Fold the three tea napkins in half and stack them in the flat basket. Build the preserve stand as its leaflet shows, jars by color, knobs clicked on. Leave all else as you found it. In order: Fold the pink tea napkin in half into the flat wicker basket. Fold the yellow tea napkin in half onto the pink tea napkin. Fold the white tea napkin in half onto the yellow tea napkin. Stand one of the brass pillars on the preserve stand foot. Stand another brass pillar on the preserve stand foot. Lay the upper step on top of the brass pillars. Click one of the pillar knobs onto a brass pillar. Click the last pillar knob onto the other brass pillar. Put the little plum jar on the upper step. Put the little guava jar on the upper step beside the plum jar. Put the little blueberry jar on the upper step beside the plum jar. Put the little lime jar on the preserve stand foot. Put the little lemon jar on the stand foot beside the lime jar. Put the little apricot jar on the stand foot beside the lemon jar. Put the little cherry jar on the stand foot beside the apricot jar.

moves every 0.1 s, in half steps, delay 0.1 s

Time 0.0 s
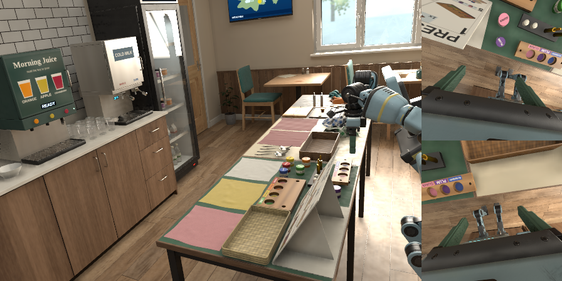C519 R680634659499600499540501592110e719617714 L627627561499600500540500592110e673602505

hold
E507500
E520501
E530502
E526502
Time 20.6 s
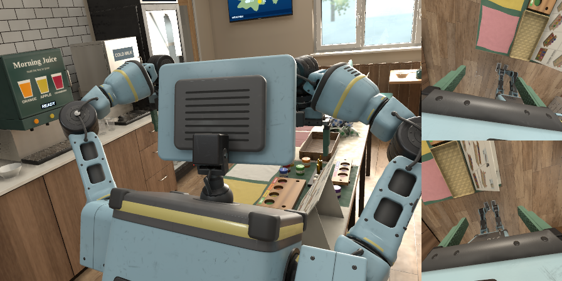C519 R547584462500600501587501451110e591567410 L454577523500600501587500451110e399550477

B500538500
B500539500
B500539499
B500539499
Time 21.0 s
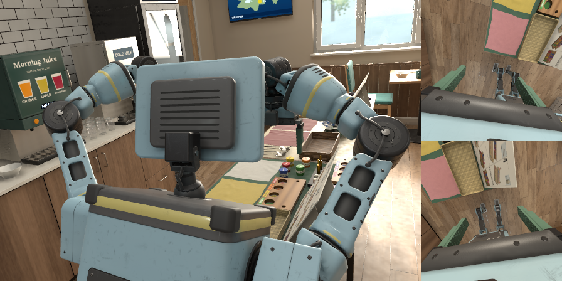C519 R532584470500600501587501451110e576567419 L439577532500600501587500451110e384550485

B500540500
B500540500
B500540500
B500540500
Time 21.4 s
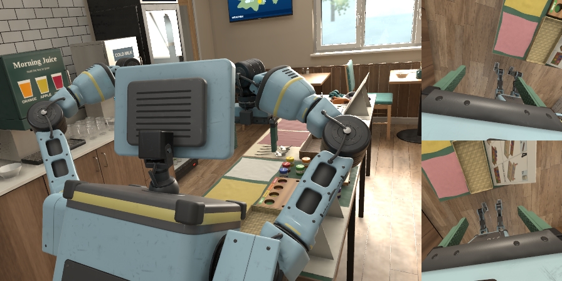C519 R516584479500600501587501451110e560567427 L424577540500600501587500451110e368550494

B500539500
B500538499
B500538499
B500538500
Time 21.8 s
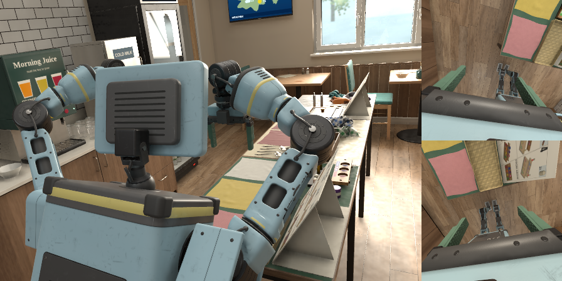C519 R501584487500600501587501451110e545567435 L409577549500600501587500451110e353550502

B500537500
B500536500
B500535500
B500534500
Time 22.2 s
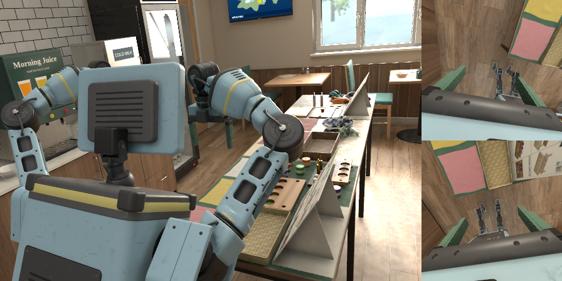C519 R487584495500600501587501451110e531567443 L395577557500600501587500451110e339550510

B500533499
B500532499
B500530500
B500528500
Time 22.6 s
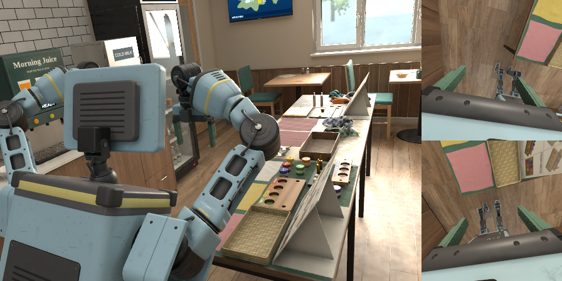C519 R475584502500600501587501451110e519567450 L383577564500600501587500451110e327550517

B500527500
B500525500
B500523500
B500522500
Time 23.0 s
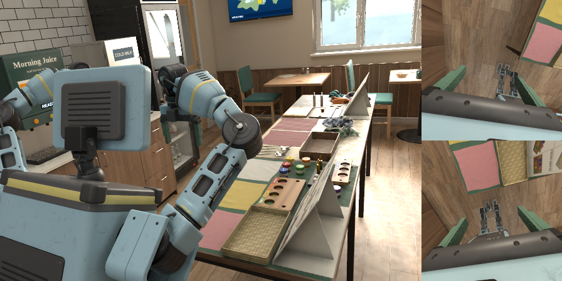C519 R465584507500600500587501451110e509567455 L373577569500600501587500451110e317550523

B500520500
B500518500
B500516499
B500514499
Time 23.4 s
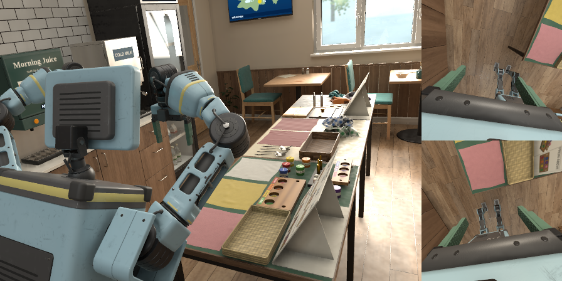C519 R458584511500600501587501451110e502567459 L366577573500600501587500451110e310550527

B500512500
B500510500
B500508500
B500505500
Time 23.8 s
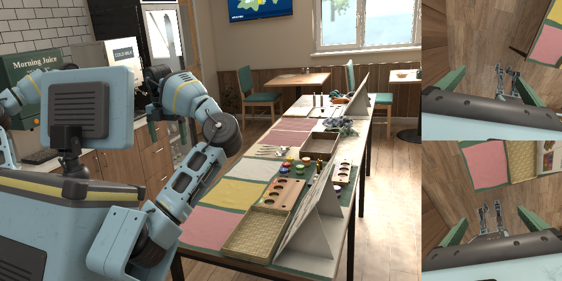C519 R454584513500600500587501451110e498567462 L362577575500600501587500451110e306550529

B500503500
hold
B500501498
B500503495
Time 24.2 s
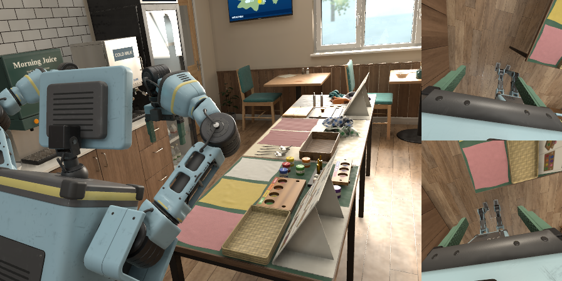C519 R454584514500600501587501451110e497567462 L362577576500600501587500451110e306550530

B500506492
B501509489
B501511486
B501513482
